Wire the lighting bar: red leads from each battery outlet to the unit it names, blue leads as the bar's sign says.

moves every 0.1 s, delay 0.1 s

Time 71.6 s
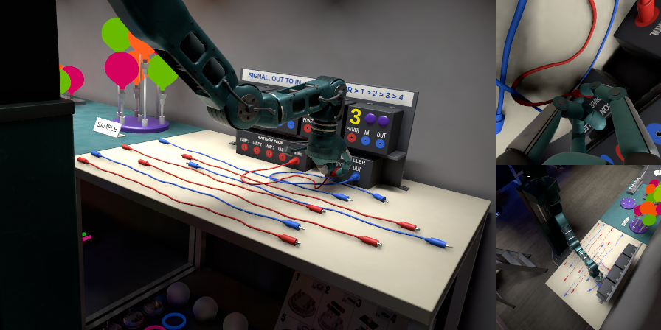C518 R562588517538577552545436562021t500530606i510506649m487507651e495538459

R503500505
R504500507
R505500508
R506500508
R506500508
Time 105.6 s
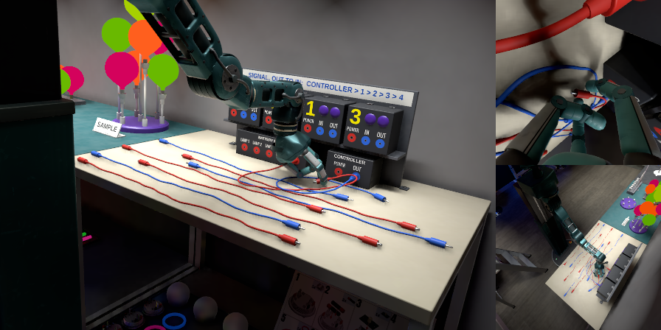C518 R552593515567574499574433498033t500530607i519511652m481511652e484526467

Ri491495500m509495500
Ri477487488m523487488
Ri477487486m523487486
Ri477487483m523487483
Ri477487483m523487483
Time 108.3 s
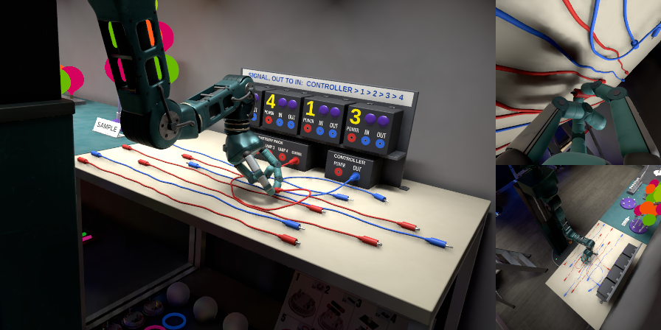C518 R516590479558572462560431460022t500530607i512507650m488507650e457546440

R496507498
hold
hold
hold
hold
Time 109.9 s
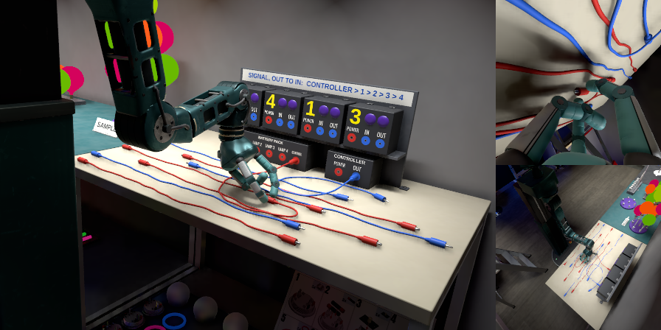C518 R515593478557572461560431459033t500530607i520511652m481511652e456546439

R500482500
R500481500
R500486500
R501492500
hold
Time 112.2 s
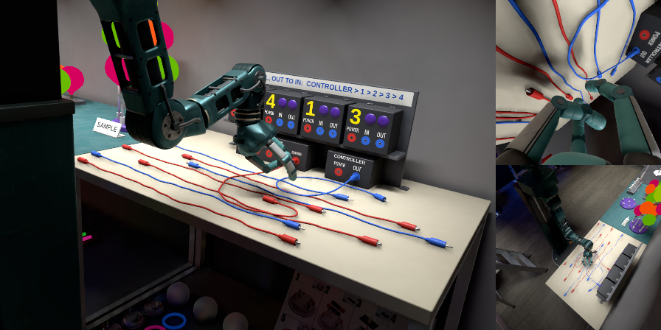C518 R529581488569572500572431505033t500530607i519511652m481511652e461545441

R508496509499482500500
R507496508499481500500
R507496508499481500500
R505496508499482500500
R504497507499482500500
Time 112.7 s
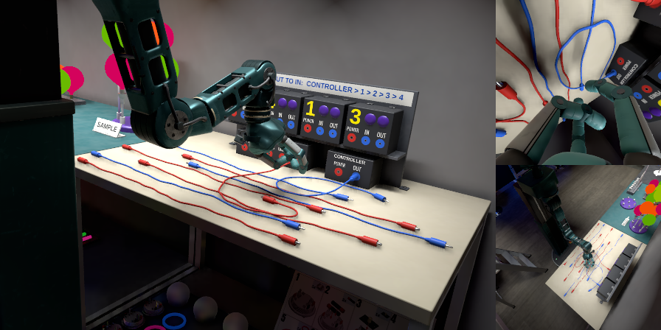C518 R533579494565573521566431530032t500530607i519511652m481511652e463545441

R504497507499481500500
R503498506498481500500
R502499505498482500500
R501499504498482500500
R500499504499482501500
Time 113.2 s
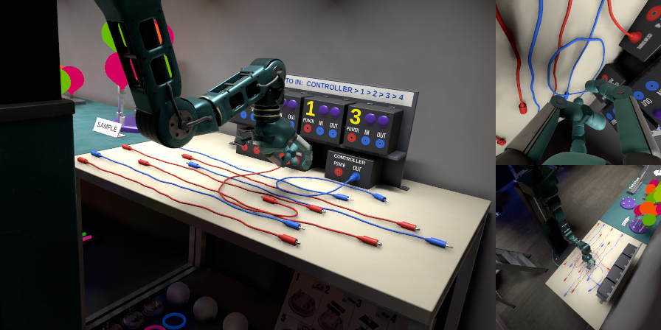C518 R534578497555574540552433552033t500530607i519511652m481511652e465544441

R499500503499481501500
R499501502498481500500
R498501501498482500500
R498501500498482500500
R497502499498482500500
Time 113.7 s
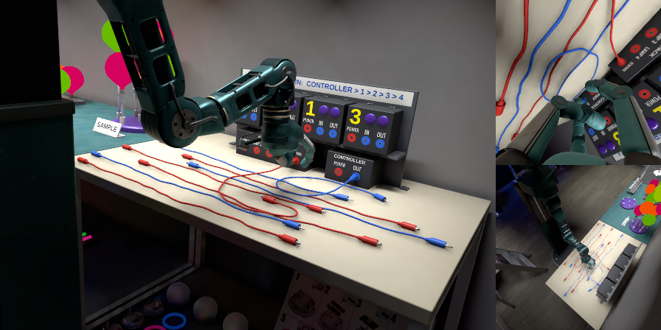C518 R533579498537576554532435569033t500530607i519511652m481511652e468544440

R496502498498481501500
R496502497498481501500
R496503496498482501500
R496503495498482500500
R495503494498482500500
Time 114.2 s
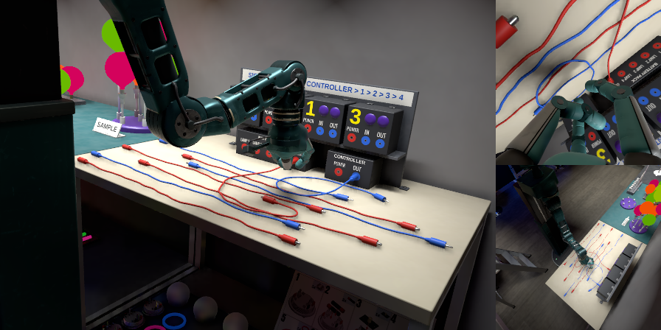C518 R530580497516578560507438578033t500530607i519511652m481511652e470543440

R495504493498482501500
R495504492498481501500
R495504491498481501500
R495504489498482501500
R495504488498482501500
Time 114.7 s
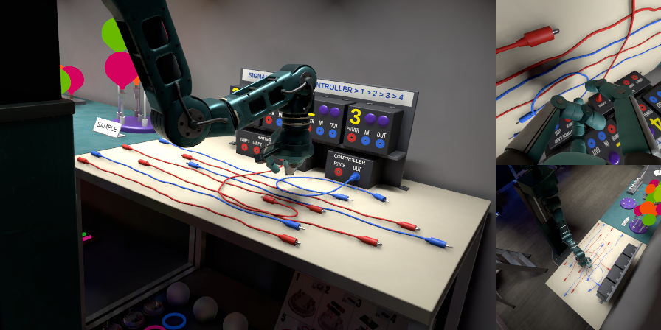C518 R526582492494580559481441578032t500530607i519511652m481511652e472543439

R495503487498482501500
R495503486498482501500
R495504485499481501500
R496504484499481501500
R496504483498482501500
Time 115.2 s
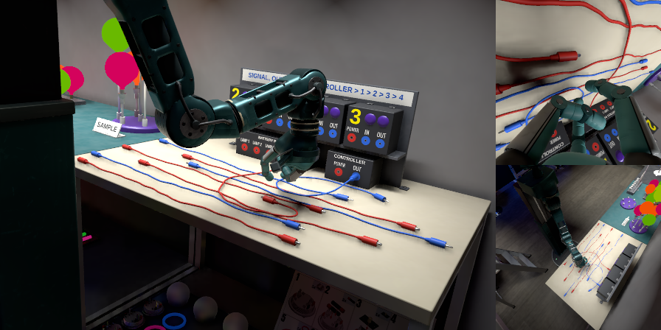C518 R523584484473581552457442569033t500530607i519511652m481511652e474542437

R496504483498482501500
R497503483498483501500
R498502484498484501500
R498502486499488501500
R499502490499491501500
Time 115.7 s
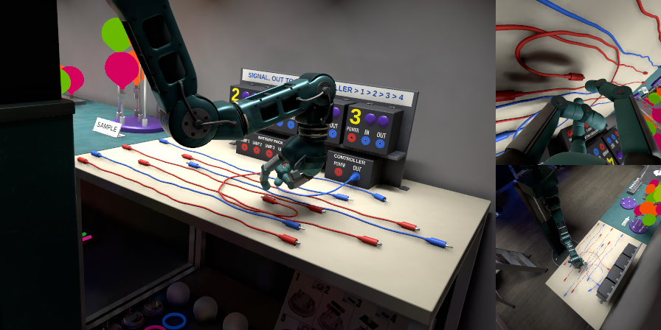C518 R521586475458582539439443555033t500530607i519511652m481511652e476542436

R499501495
hold
R500500500
hold
hold
R500508500
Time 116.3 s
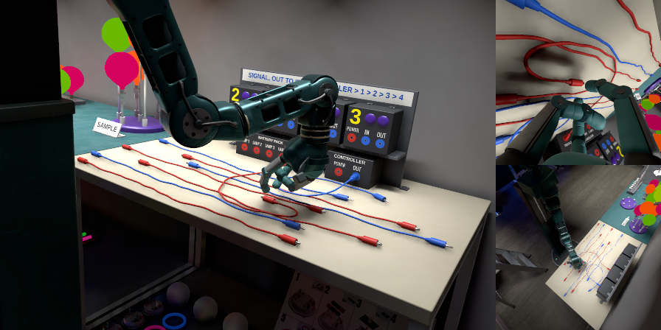C518 R521586474456582537438443553032t500530607i519511652m481511652e476542436

R500515500500499500500
R500517500
R500513501
R500508500
hold
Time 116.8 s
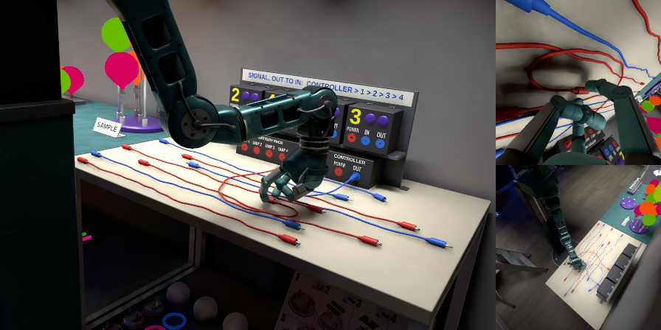C518 R521593474456582536437442552032t500530607i519511652m481511652e475542436

R500500500500500499500
hold
hold
Ri491495500m509495500
Ri477487487m523487487
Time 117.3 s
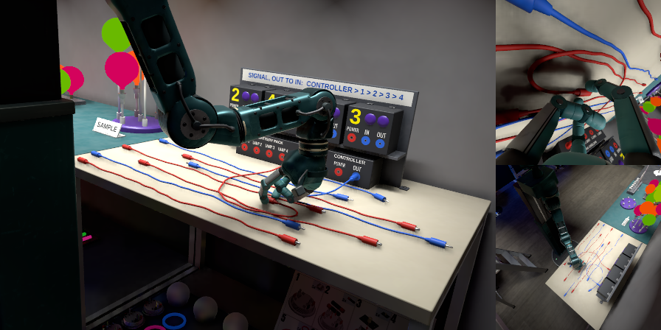C518 R521593474456582536437443552032t500530607i518511652m481511652e475542436

Ri476486485m523487486
Ri477487483m523487483
Ri477487483m523487483
hold
hold
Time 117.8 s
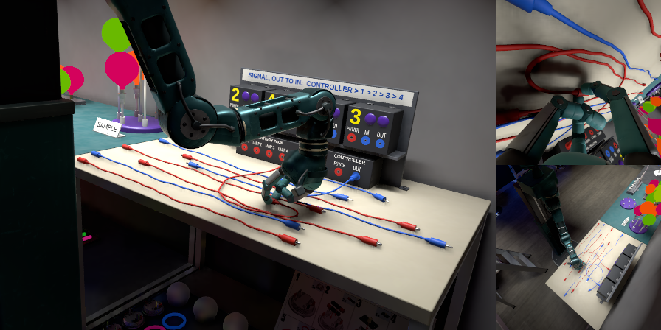C518 R521593474456582536437443552021t500530607i511507650m489507650e475542436

hold
hold
R501484501
R504470503500501500500
R508471507500506500500
R511481510500511500500
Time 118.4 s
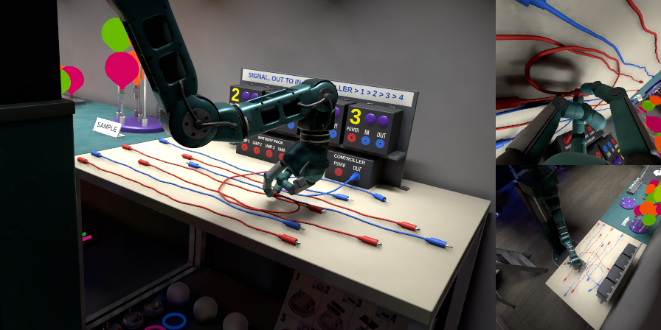C518 R522585475457582537437443554021t500530607i511507650m489507650e477541437

R511489511500515501500
R511493511500518501500
R512495512500519500500
R512496512500519499500
R512497512501518499500
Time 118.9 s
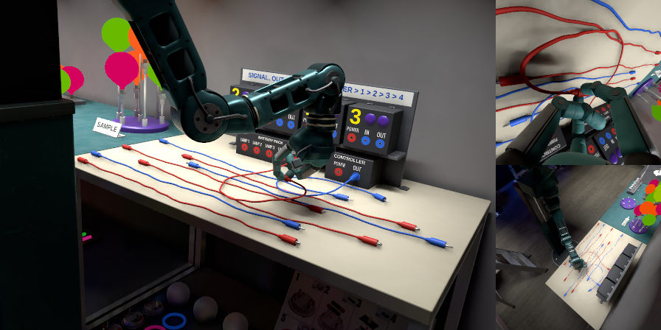C518 R529580481470582548457443570021t500530607i511507650m489507650e481539439

R512498512501518499500
R512498512501519499500
R511498512501519499500
R511498513501518499500
R511498513501518499500
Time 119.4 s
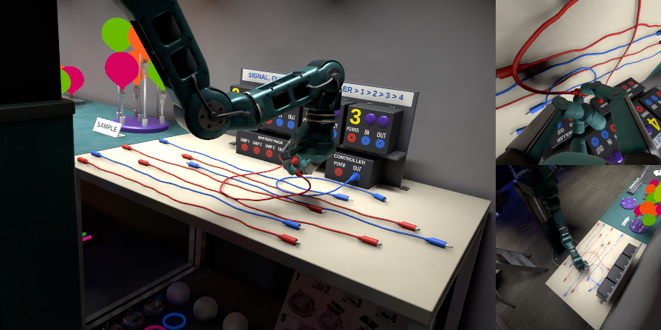C518 R536579488490582557482443580021t500530607i511507650m489507650e481538441

R511498513501519499500
R511498513501519499500
R511498513501518500500
R511498513501518500500
R512498513501519500500
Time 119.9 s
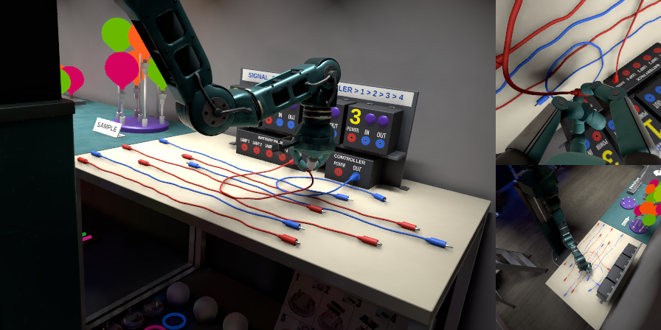C518 R543578495511581558509441581021t500530607i511507650m489507650e483537444

R512498514501519501500
R512498515501519501500
R512498516501518501500
R511498516500518501500
R512499516499517502500
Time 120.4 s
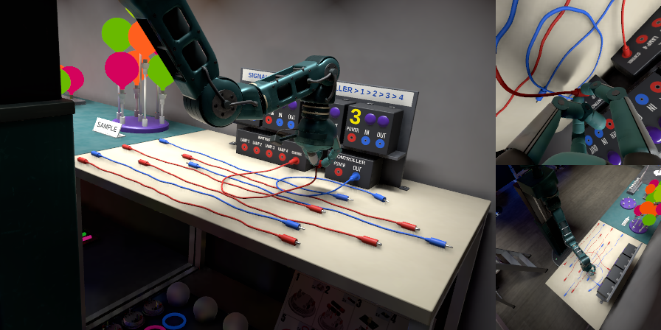C518 R550577502529580552536441572021t500530607i511507650m489507650e486533450

R516499521499512502500
R520499524499506502500
R517500522
R512501517
R506501509500500500500
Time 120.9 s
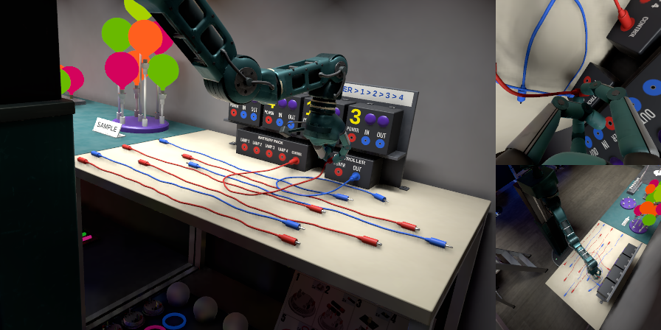C518 R558577513533582546548443567021t500530607i511507650m489507650e495522459

hold
hold
hold
R500505500e501504500
R500513500e501512501
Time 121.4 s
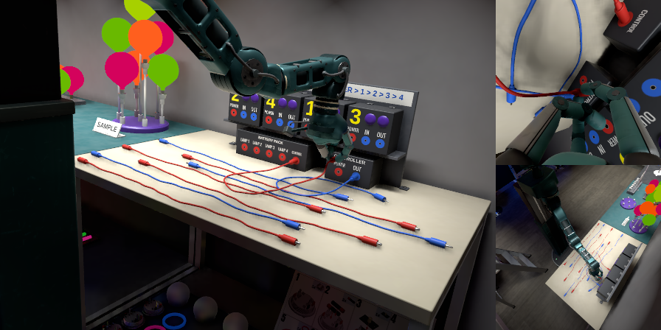C518 R559577514534582546548443567021t500530607i511507650m489507650e496522460

R500520500e501518500
R500522500e500520500
R500519500e501519500
R500511500e501515500
hold
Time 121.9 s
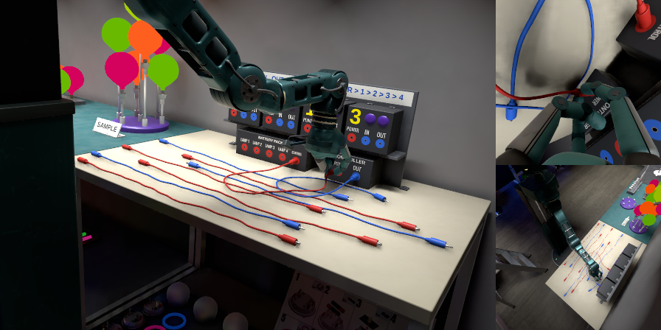C518 R559587514533582546548443567021t500530607i511507650m489507650e496531460

hold
hold
hold
hold
R502500502499501501500
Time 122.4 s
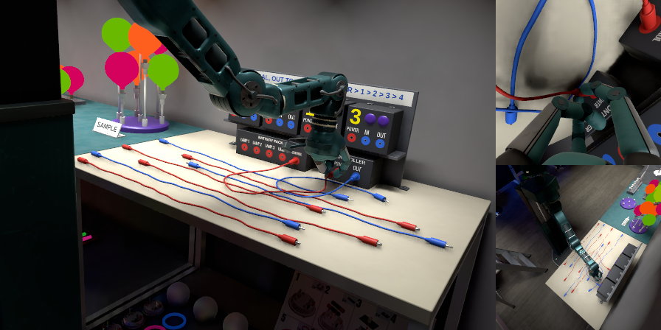C518 R560588514534582546548443567021t500530607i511507650m489507650e496531460

R503499505
R504499506
R503500505
R503500504
R502499504
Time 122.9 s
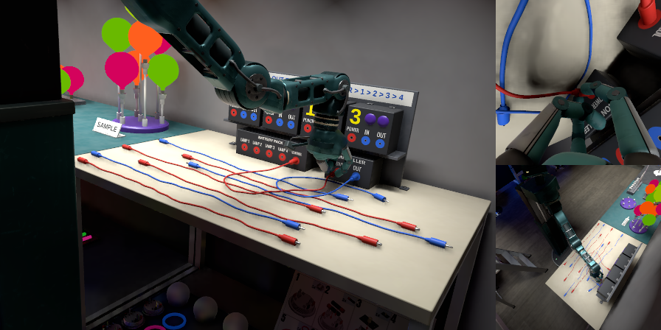C518 R561587517533583545549444567021t500530607i511507650m489507650e498527463

R502500503
R502500503
hold
hold
R503500504
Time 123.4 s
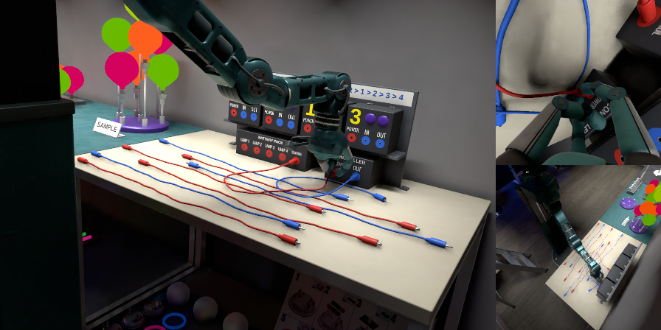C518 R562587517533583545549444567021t500530607i511506650m489507650e499526463

R504500506
R505499508
R505499509
R505499509501500499500
hold
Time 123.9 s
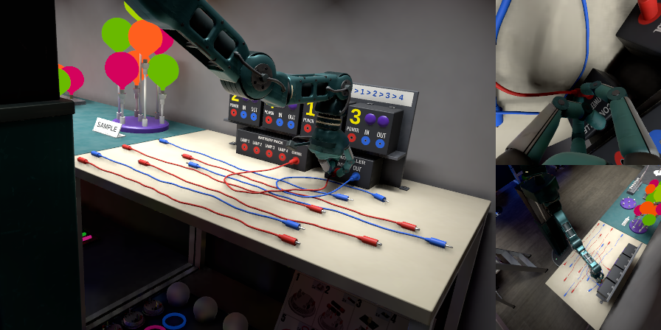C518 R562588518533584544550445567021t500530607i511506650m489507650e501523465

hold
hold
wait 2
R503499506
R502499505
R502499504
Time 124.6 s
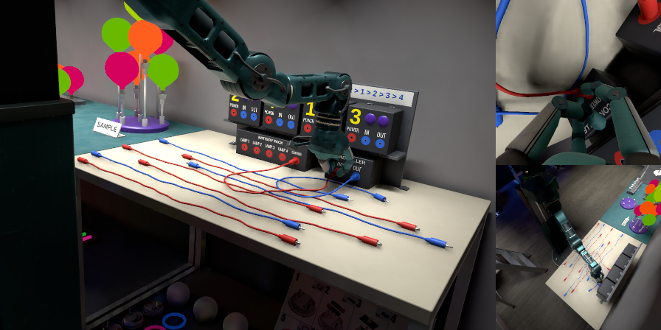C518 R562588518533583544550445567021t500530607i511506650m489507650e500524465

hold
hold
hold
R504499507500500500500
R505499510499500501500
R506498511
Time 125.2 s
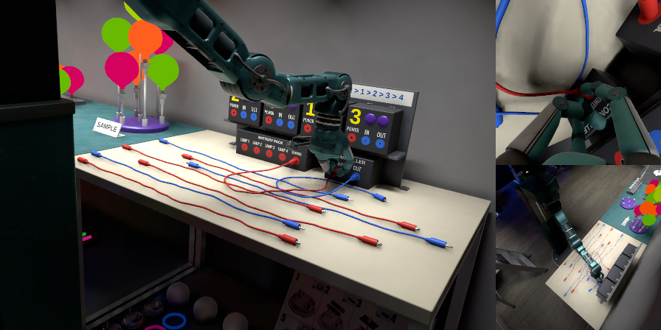C518 R562588518533584543551446567021t500530607i511506650m489507650e502521466

R507498512
R507499512
hold
hold
hold
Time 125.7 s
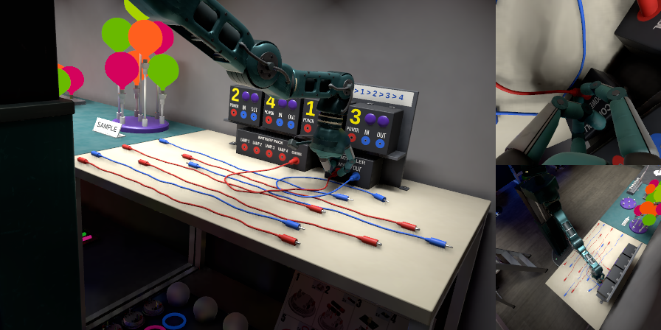C518 R563588519532585543551447568021t500530607i511506650m488507650e503518467

hold
hold
R502498505
R500498502
hold
R500499502
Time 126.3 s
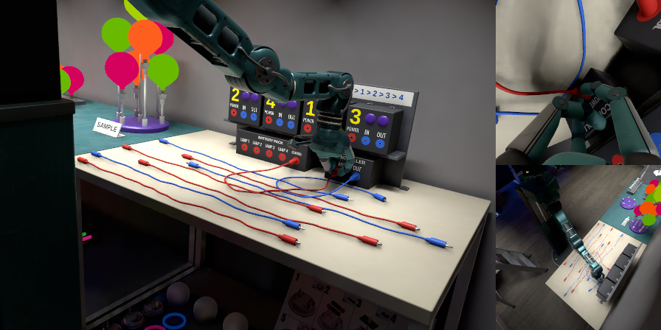C518 R563588519532584543551446567021t500530607i511506650m488507650e502521466

hold
hold
Ri511506499m490506499
Ri512507498m488507498
Ri512507498m488507498
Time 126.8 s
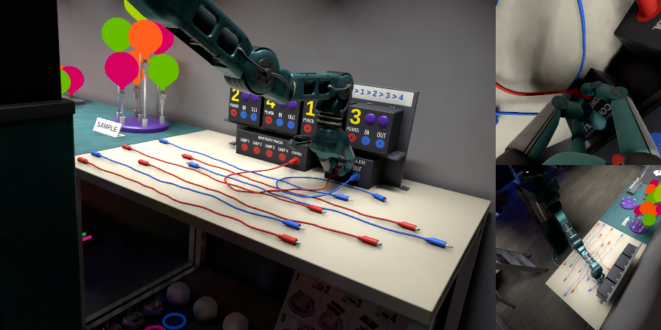C518 R563587520533584544550446567028t500530607i516509648m483510648e502521466

Ri508505501m491505501
Ri500500503m500500503
Ri494496504m503498503
Ri488493502m509495503
Ri494497502m506496502
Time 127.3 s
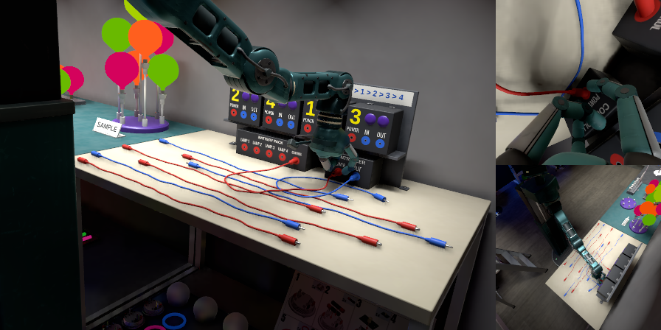C518 R563588520533584544550446567032t500530607i517510652m480512651e502521466

Ri500500501m503499501
Ri504502501m499500500
Ri504502500
hold
R499498499
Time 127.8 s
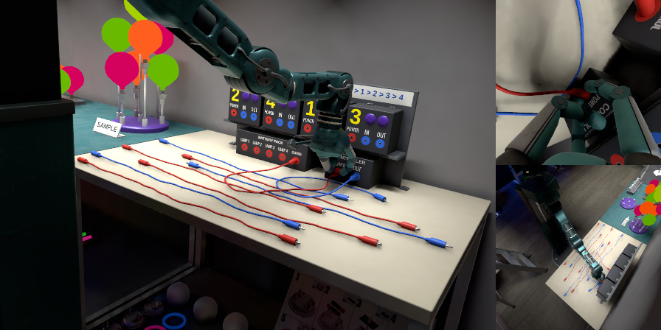C518 R563588520532584544550446567031t500530607i518510652m482510652e502521466

R496488495500500499500
R493476489502500497500
R489474486505500494500
R485478485508499490500
R481483486508497488500
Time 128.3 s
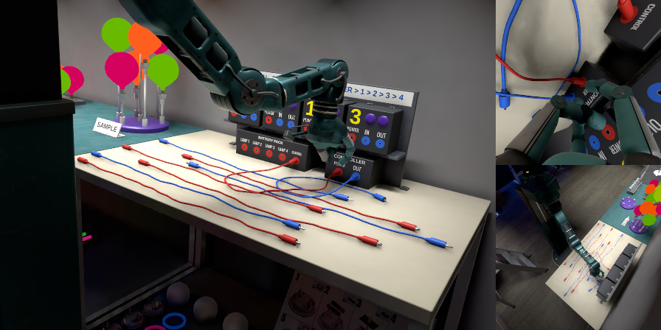C518 R559577515539578549545437564032t500530607i519511652m482511652e493535459

R478489485507492488500
R474494486505488489500
R471499485503485490500
R469501487501483491500
R471501490499483493500
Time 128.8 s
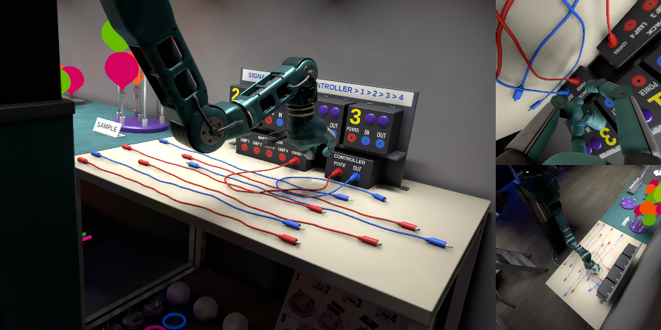C518 R545574508541566564517426565032t500530607i519511652m482511652e476550446

R472501496498483494500
R471502501498482494500
R468502505498482495500
R465501509498482496500
R463500514498481497500
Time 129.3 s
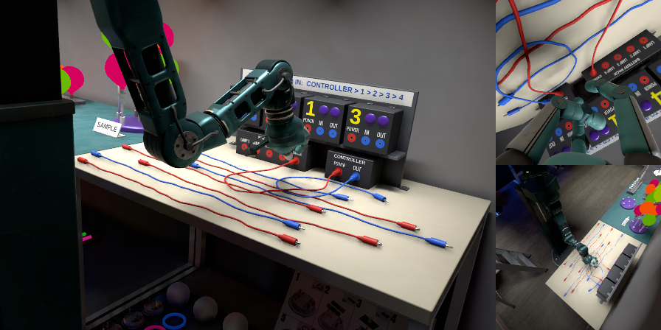C518 R528574509525565572488429569032t500530607i519511652m482511652e467554441

R461500519498481498500
R461501522498482498500
R464501523497482499500
R466499523497481499500
R467499523497481500500
